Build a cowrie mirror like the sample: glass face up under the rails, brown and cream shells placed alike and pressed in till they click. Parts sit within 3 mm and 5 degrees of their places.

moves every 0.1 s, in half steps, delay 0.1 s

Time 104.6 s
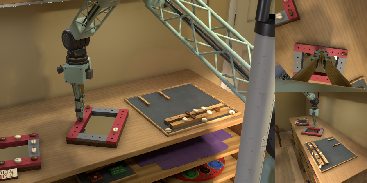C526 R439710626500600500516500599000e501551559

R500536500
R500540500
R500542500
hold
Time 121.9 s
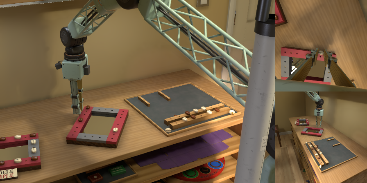C526 R434710642500600500515500599025e501562566

R516470497
R526484496
R527496495
R516504497
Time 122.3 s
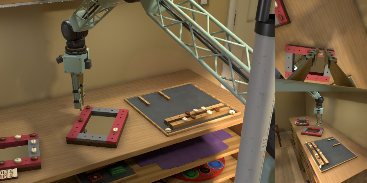C526 R438704641500600501515500599025e503557565

R507506499
R500508500
R500504500
R500502500
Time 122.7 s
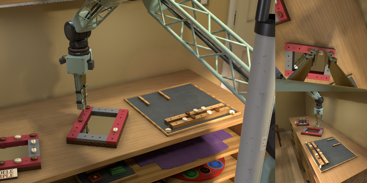C526 R439705641500600500515500599025e503557565

hold
hold
hold
R504502502487504503500
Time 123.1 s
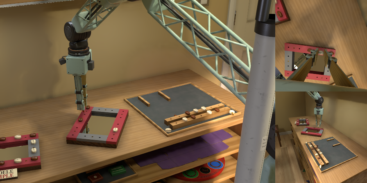C526 R439706641500600500515500599025e503557565

R508506501475506505500
R508512504478504505500
R503514500
R500514500
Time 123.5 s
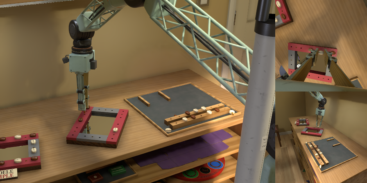C526 R440707641497599488518512598025e506564571

R500516500
R503518500
R503516500
R503516500
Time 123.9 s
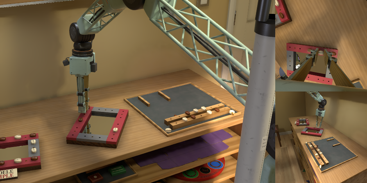C526 R441711641498599488518512598025e505566572

R503514500
R503512500
hold
R500502500
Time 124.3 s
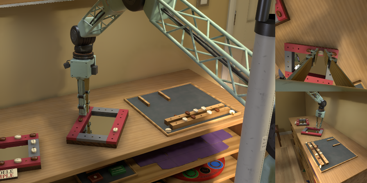C526 R441713641497599488518512598024e505567572

hold
hold
R500502500500500500510
R500502500500500500508
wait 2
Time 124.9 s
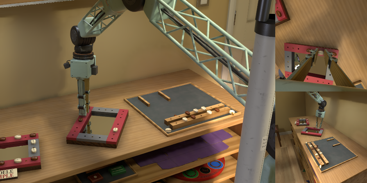C526 R441713641498599488518512598033e505567572

hold
hold
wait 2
R502486499513500497500
R503474495525500495467
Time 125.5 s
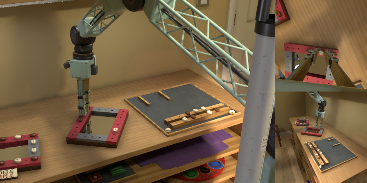C526 R441713642498600491518509598033e505565571

R501472492520500496500
hold
hold
hold
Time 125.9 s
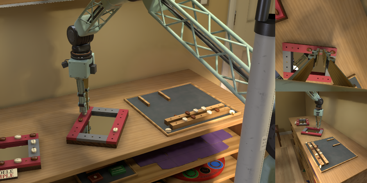C526 R441710641500600500518500598000e504558566

hold
R500504500
R500514500
R500528500
